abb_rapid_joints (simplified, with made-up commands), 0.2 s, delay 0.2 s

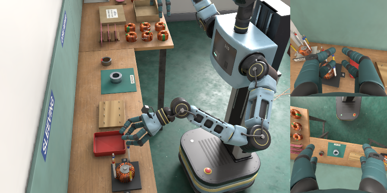R joints -24 146 68 82 -39 114 139, 367 -179 1193, 0 0 -100, 0 100 0, 112, tips 19 -66 131, 19 66 131, -19 66 131, -19 -66 131. L joints 42 53 -27 105 32 -57 124, 658 323 972, 92 1 -39, 0 -100 -2, 14, tips 19 15 131, 19 -15 131, -19 -15 130, -19 15 131. Torso joints 562. Base. Camera 792 1030 1817, -21 -71 -67, -96 29 -1
T_ROB_R: MoveAbsJ [-24.5,146.5,67.6,81.6,-39.0,114.4,138.6], v10, fine, tool0;
T_ROB_R: g_MoveTo 111.7;
T_ROB_R: Set_thumb [18.6,-65.9,131.1];
T_ROB_R: Set_index [18.6,65.7,131.2];
T_ROB_R: Set_middle [-18.6,65.7,131.2];
T_ROB_R: Set_ring [-18.6,-65.7,131.2];
T_ROB_L: MoveAbsJ [41.8,52.9,-27.2,104.9,31.8,-57.5,123.7], v10, fine, tool0;
T_ROB_L: g_MoveTo 13.7;
T_ROB_L: Set_thumb [18.6,15.2,131.2];
T_ROB_L: Set_index [18.6,-14.7,131.2];
T_ROB_L: Set_middle [-18.6,-15.1,130.3];
T_ROB_L: Set_ring [-18.6,15.4,131.3];
Set_torso [562.4];
Set_base [0.0,0.0,0.0];

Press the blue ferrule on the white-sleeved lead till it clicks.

T_ROB_R: MoveAbsJ [-24.8,147.3,67.6,80.4,-39.1,114.7,138.2], v30, fine, tool0;
T_ROB_L: MoveAbsJ [41.8,52.6,-27.4,104.2,31.4,-56.8,123.2], v60, fine, tool0;
T_ROB_L: g_MoveTo 14.1;
T_ROB_L: Set_thumb [18.6,15.6,131.4];
T_ROB_L: Set_index [18.6,-15.1,131.3];
T_ROB_L: Set_middle [-18.6,-15.2,131.1];
T_ROB_L: Set_ring [-18.6,15.9,131.3];
Set_torso [560.3];
Set_base [-0.1,-0.1,0.0];
